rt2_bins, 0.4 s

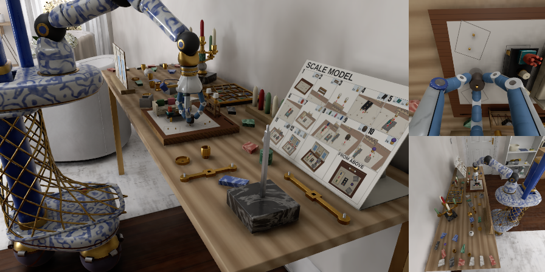R 455 -445 822, 0 0 -100, 52 86 0, 26, tips 0 -20 147, 18 10 146, -20 11 146. Base. Camera 70 -1481 1231, 36 84 -40, 92 -39 0

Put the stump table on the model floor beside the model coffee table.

0 128 128 121 128 128 128 235 128 128 128 128 128 128 128 128 128 128 128 128
